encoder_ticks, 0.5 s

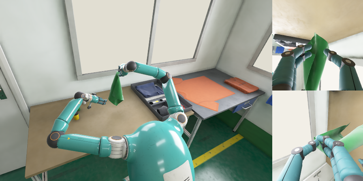R joints 158 46 -74 85 73 -93 -110, 609 -3 1188, 82 1 -57, -57 -1 -82, 0, tips 0 -1 144, 12 3 146, -12 3 148. L joints 94 90 -40 107 -55 55 62, 557 161 985, 31 -76 -57, 93 38 0, 32, tips 0 25 146, 12 -24 147, -12 -24 147. Torso joints 301. Base. Camera -370 435 1727, 70 -45 -55, -49 -87 8
3840,2575,1206,3018,2873,989,794,0,0,-1,144,12,3,146,-12,3,148,3122,3074,1593,3269,1420,2674,2751,32,0,25,146,12,-24,147,-12,-24,147,301,0,0,2048

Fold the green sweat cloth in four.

3840,2575,1205,3017,2873,989,794,0,0,19,131,12,-14,137,-12,-18,135,3122,3074,1593,3269,1420,2674,2751,32,0,25,145,12,-24,147,-12,-24,147,301,0,0,2048
